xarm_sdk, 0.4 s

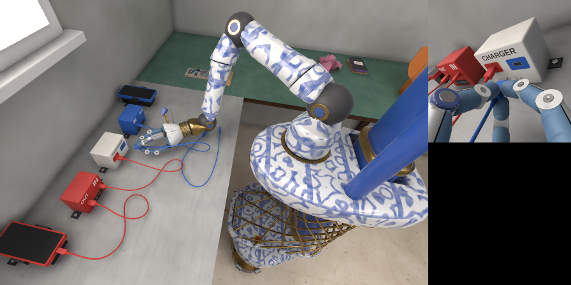R 615 76 858, 83 54 -13, 17 -47 -87, 6, tips 0 -9 145, 9 5 147, -10 8 146. Base. Camera 297 497 1447, 9 -64 -76, -98 -19 5
arm.set_servo_cartesian([614.6, 75.7, 857.9, -98.6, -28.6, -52.7])
arm.set_gripper_position(34)
arm.move_thumb(0.0, -9.1, 145.4)
arm.move_index(9.0, 5.4, 147.2)
arm.move_middle(-10.0, 8.1, 146.0)
base.move(0.0, 0.0, 0.0)

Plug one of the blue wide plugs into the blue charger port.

arm.set_servo_cartesian([620.0, 76.9, 852.9, -97.4, -28.2, -55.2])
arm.set_gripper_position(0)
arm.move_thumb(0.0, -2.0, 141.4)
arm.move_index(6.4, 3.0, 146.0)
arm.move_middle(-3.0, 1.2, 141.6)
